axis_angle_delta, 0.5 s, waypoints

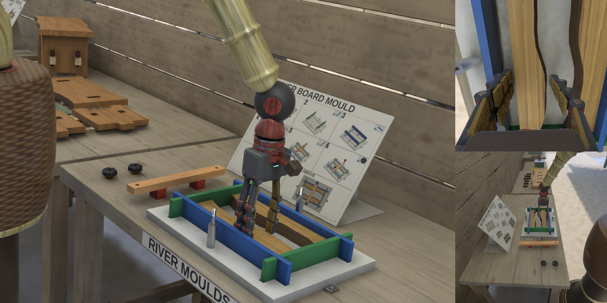R 422 -523 897, 0 0 -100, 100 -6 0, 61. Base. Camera -473 -1311 1464, 67 67 -32, 73 -67 10

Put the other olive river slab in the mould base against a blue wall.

position: -1.6 -0.6 3.4; rotation: -0.93 -0.37 0.00 0.1; gripper: 9.9
base: 0.0 0.0 0.0
